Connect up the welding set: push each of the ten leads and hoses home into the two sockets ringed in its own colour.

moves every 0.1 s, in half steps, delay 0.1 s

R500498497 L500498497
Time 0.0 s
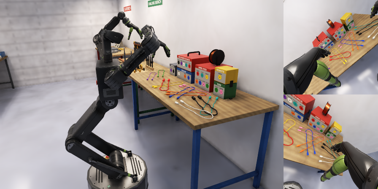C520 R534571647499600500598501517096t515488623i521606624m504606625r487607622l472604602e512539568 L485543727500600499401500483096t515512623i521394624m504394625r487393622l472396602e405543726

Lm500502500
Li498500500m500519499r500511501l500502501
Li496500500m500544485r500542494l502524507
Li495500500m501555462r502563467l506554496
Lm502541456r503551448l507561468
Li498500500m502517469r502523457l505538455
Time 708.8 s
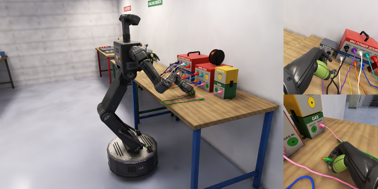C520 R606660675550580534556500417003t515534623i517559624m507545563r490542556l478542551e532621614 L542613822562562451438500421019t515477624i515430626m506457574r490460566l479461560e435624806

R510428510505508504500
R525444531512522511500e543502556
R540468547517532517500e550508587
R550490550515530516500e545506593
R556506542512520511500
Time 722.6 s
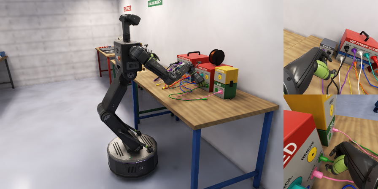C520 R634648692546583532533518407019t515523624i515570625m506544574r490541566l479539560e551616646 L542613822562562451438500421019t515477624i515430626m506457574r490460566l479461560e435624806

R437436471e491498451
R431426452498494499500e488492429
R434426434494486498500e483486413
R444434414491478496500e476476395
R456440401489472494500
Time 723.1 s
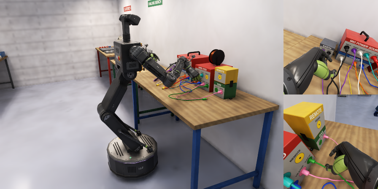C520 R618631680545583533540514410019t515523624i515570625m506544574r490541566l479539560e548615630 L542613822562562451438500421019t515477624i515430626m506457574r490460566l479461560e435624806

R463446395489470494500
R465450399489472494500
R471456414489474494500
R477464433492478494500e448426412
R483476455495486496500
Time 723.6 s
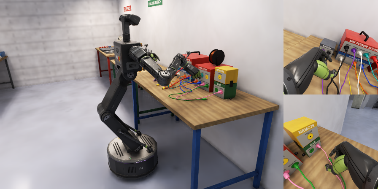C520 R608618655541584536563503422019t515523624i515570625m506544574r490541566l479539560e535601598 L542612822562562451438500421019t515477624i515430626m506457574r490460566l479461560e435624806

R490484473497492498500
R495492486
R498496496
hold
hold
R508498503501496498500
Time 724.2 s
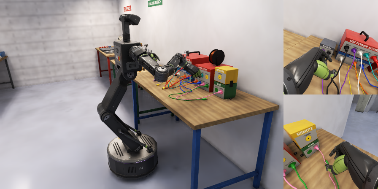C520 R607616650540584536567500426019t515523624i515570625m506544574r490541566l479539560e529592589 L542613822562562451438500421019t515477624i515430626m506457574r490460566l479461560e435624806

R518496509505490496500
R533494519509478492500
R543492526511468488500
R531490525518460486500
R507486518521456485500
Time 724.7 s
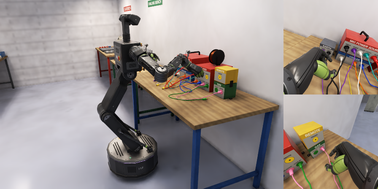C520 R613615654538580547577500437019t515523624i515570625m506544574r490541566l479539560e529592588 L542613822562562451438500421019t515477624i515430626m506457574r490460566l479461560e435624806

R481486506520460487500e458404452
R463484500517464487500e466350458
R454486501517468490500e481326479 Le502500501
R448490504514470495500e486360499
R452494494511478498500
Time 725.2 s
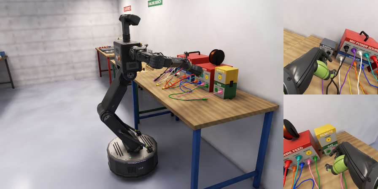C520 R608612658525566571594499467019t515523624i515570625m506544574r490541566l479539560e521563579 L542612821562562451438500421019t515477624i515430626m506457574r490460566l479461560e435624806

R463498493507486500500
R479496495504490501500
hold
R498500499
hold
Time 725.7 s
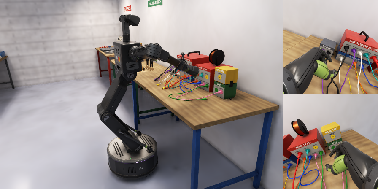C520 R600611656516561577598501479019t515523624i515570625m506544574r490541566l479539560e517552579 L542612822562562451438500421019t515477624i515430626m506457574r490460566l479461560e435624806

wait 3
R499498502
hold
hold
R504498495496506499500t500496500i500504500
R509496484490514500500t500486500i500514500
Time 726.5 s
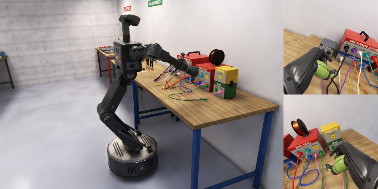C520 R600611657516561577598501479019t515523624i515570625m506544574r490541566l479539560e517552579 L542612822562562451438500421019t515477624i515430626m506457574r490460566l479461560e435624806

R520494470482524504500
R529494457476534509500
R535496449470540513500e529464519
R538494446468544516500e541460528
R540494443467546521500e552448541
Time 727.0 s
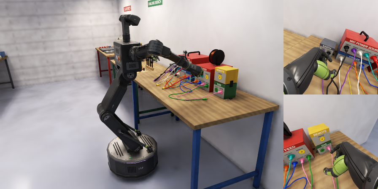C520 R607611647529575559590500456039t515510624i515584625m506544574r490541566l479539560e520546582 L542612822562562451438500421019t515477624i515430626m506457574r490460566l479461560e435624806

R542496444471548523500e562434561
R543494445472546524500
R544494448475546527500
R544494448477544528500
R542496446480542527500
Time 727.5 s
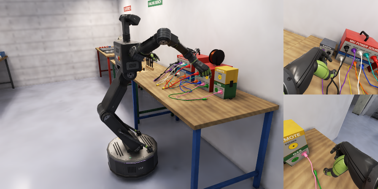C520 R619611631528593523563500422040t515509624i515584625m506544574r490541566l479539560e536529599 L542613822562562451438500421019t515477624i515430626m506457574r490460566l479461560e435624806

R534496453485536524500
R526498462490530520500
R516498472494520515500
R507498483496512509500
R503496492
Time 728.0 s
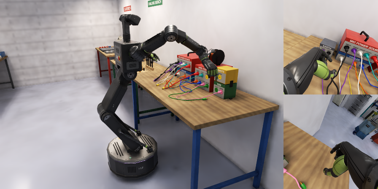C520 R628611620511599504536500407040t515509624i515584625m506544574r490541566l479539560e549528614 L542613822562562451438500421019t515477624i515430626m506457574r490460566l479461560e435624806

R500496497500502500500
hold
R498498499
B500501500
B498508500
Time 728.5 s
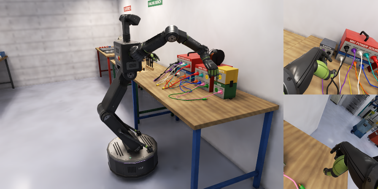C520 R628611619510599503534500406040t515509624i515584625m506544574r490541566l479539560e550529616 L542613822562562451438500421019t515477624i515430626m506457574r490460566l479461560e435624806

B494521500
B490535499
B487545499
B485551499
B485552500
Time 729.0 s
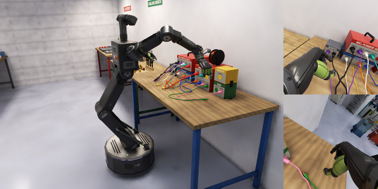C520 R618610632510599503534500406040t515509624i515584625m506544574r490541566l479539560e542528627 L532613835562562451438500421019t515477624i515430626m506457574r490460566l479461560e427624817

B486548499
B489538499
B493525499
B497511500
hold
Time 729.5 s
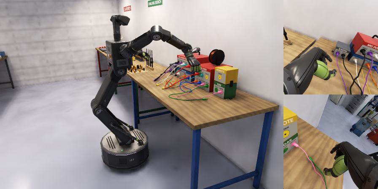C520 R605610650510599503534499406040t515509624i515584625m506544574r490541566l479539560e528529646 L520613853562561451438500422019t515477624i515430626m506457574r490460566l479461560e414624837

hold
hold
hold
hold
hold
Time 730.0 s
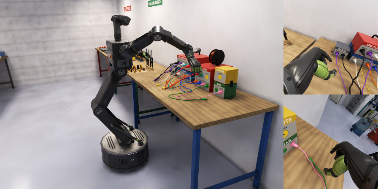C520 R606611649510599503534500406040t515509624i515584625m506544574r490541566l479539560e528529646 L521612852562562451438500422019t515477624i515430626m506457574r490460566l479461560e413624837

hold
hold
hold
Re499514484
Re497532468
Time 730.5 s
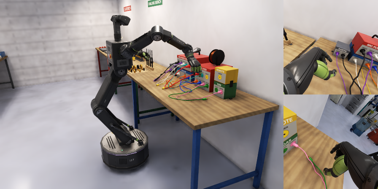C520 R606611649510599503534500406040t515509624i515584625m506544574r490541566l479539560e528529646 L520613852562562451438500422019t515477624i515430626m506457574r490460566l479461560e413624837

Re497540463
R497498498e498542466
Re497540470
R497498498e497542473
Re498542476
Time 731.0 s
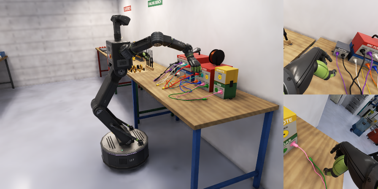C520 R606611649510599503534500406040t515509624i515584625m506544574r490541566l479539560e527538638 L520613852562562451438500422019t515477624i515430626m506457574r490460566l479461560e413624837

R498498499e500538483
R498498499e499536484
Re501540486
R497498498500502500500e498532489
Re499520494
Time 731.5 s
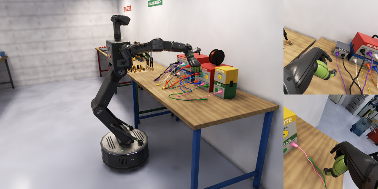C520 R606611649510599503534500406040t515509624i515584625m506544574r490541566l479539560e526549632 L520612852562562451438500422019t515477624i515430626m506457574r490460566l479461560e413624837

hold
hold
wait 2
R498494496
R498488486500498497500
R498482476501496496500
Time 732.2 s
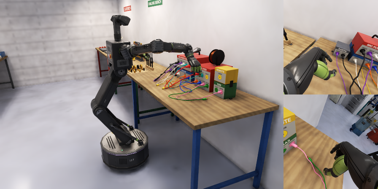C520 R606610649510599503534500406040t515509624i515584625m506544574r490541566l479539560e526551631 L520612852562562451438500422019t515477624i515430626m506457574r490460566l479461560e413624837

R495478466501496496500
R495472456500494493500
R494468448500492493500
R490468440502490491500
R486468435500490490500e446510458
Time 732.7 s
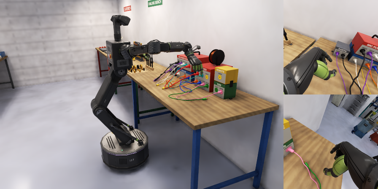C520 R606604639515599504538498408040t515509624i515584625m506544574r490541566l479539560e519552624 L520612852562562451438500422019t515477624i515430626m506457574r490460566l479461560e413624837

R480470433500488487500e442514457
R477474433500486487500
R474482434500486487500
R474490438500484487500
R474498448501482486500
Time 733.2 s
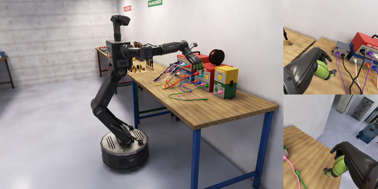C520 R601597620525597507549494413040t515509624i515584625m506544574r490541566l479539560e504559613 L520612852562562451438500422019t515477624i515430626m506457574r490460566l479461560e413624837

R475506459499480484500e440578480
R479514472499478482500e450590490
R487522488499476482500e458604504
R491528498496480482500e470610517
R498532506496486482500e483614533
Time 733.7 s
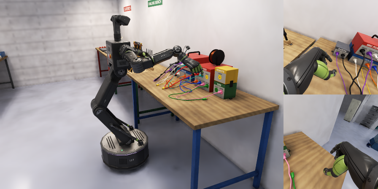C520 R596599610537592513563485424040t515509624i515584625m506544574r490541566l479539560e490582609 L520612852562562451438500422019t515477624i515430626m506457574r490460566l479461560e413624837

R501542508496494485500e497614548
R504554505499504492500e512610561
R503566502500518500500e525602573
R500578503503528510500e540590584
R497582510507536518500e548574590
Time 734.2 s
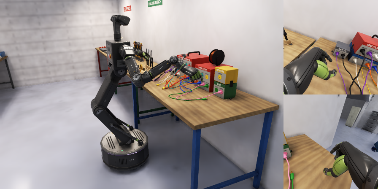C520 R597612610546588511561477425040t515509624i515584625m506544574r490541566l479539560e491611623 L520612852562562451438500422019t515477624i515430626m506457574r490460566l479461560e413624837

R495580521509540522500e554558592
R492570534508540523500e555544590
R491556546508538523500e556530589
R492540554506536522500e555518588
R494526562505534521500e553506584
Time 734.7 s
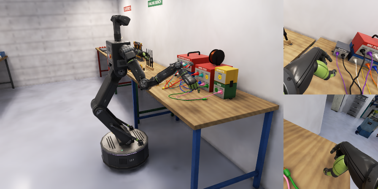C520 R596633617532595504535492406040t515509624i515584625m506544574r490541566l479539560e504626647 L520613852562562451438500422019t515477624i515430626m506457574r490460566l479461560e413624837

R494514568504530518500e549500578
R496502569503526517500e545494573
R496492566502522514500e540490567
R495486561502520511500e535488561
R495484554500516510500e529486551
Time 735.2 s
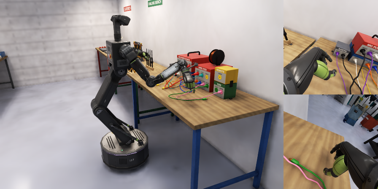C520 R594636634517599501509500400040t515509624i515584625m506544574r490541566l479539560e517626669 L520613852562562451438500422019t515477624i515430626m506457574r490460566l479461560e413624837

R498482546500512507500e524486545
R497482538499510504500e518488536
R497486528500508503500e514490525
R497492515500506503500
R498496506
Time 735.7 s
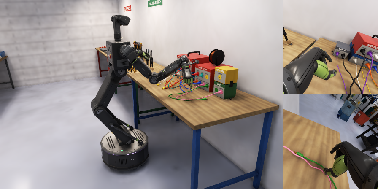C520 R593633646511599499497500400040t515509624i515584625m506544574r490541566l479539560e522623680 L520613853562562451438500422019t515477624i515430626m506457574r490460566l479461560e413624837

hold
hold
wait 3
R498498496
hold
hold
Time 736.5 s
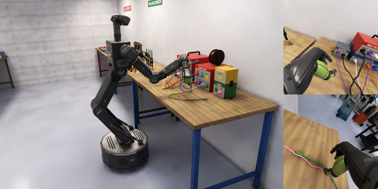C520 R593632647510599499495500400040t515509624i515584625m506544574r490541566l479539560e523623680 L520613853562562451438500422019t515477624i515430626m506457574r490460566l479461560e413624837

hold
hold
Re500500513
hold
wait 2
R498498499t500499500i499501500
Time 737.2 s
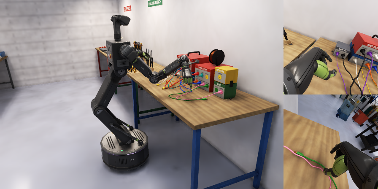C520 R593632647510599499496500400040t515509624i515584625m506544574r490541566l479539560e523623682 L520613853562562451438500422019t515477624i515430626m506457574r490460566l479461560e413624837

Rt500495501i499507501
Rt500487501i500514500
Rt500482500i500518499
Rt501484498i501514498
Rt500491498
Rt500496499
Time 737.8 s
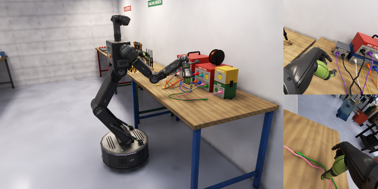C520 R593632647510599499495500400070t515490623i515604624m506544574r490541566l479539560e523623682 L520613853562562451438500422019t515477624i515430626m506457574r490460566l479461560e413624837

hold
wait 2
R498500499t500509502i500492502
Rt500516501i499483500
R498504499t500515500i500484498
R500506500t500511495i500488492
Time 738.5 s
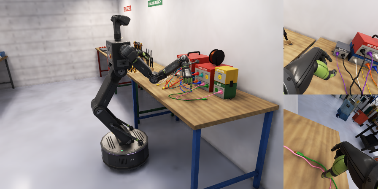C520 R593632647510599499495500400054t515499625i515592625m506544574r490541566l479539560e523623682 L520613853562562451438500422019t515477624i515430626m506457574r490460566l479461560e413624837

R500508500t500509489i501488483
R501510498t501511484i501490486
R501512498t501510487i501491491
R501514498t501512492i501491498
R503516500t500510497i501488500
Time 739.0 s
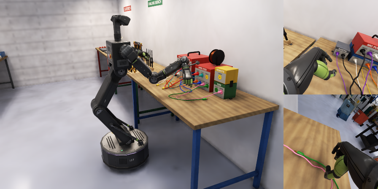C520 R594636647510599499496500400028t517517608i516574608m506544574r490541566l479539560e522623682 L520613853562562451438500422019t515477624i515430626m506457574r490460566l479461560e413624837

R503520500501498498500t501511499i501495500
R503522500i501495500
R503524500500500500500t501505500
R503526500t500499498i501492497m500500499r500500499l500500499
R503528500t500497500i500499500m500500501r500499500
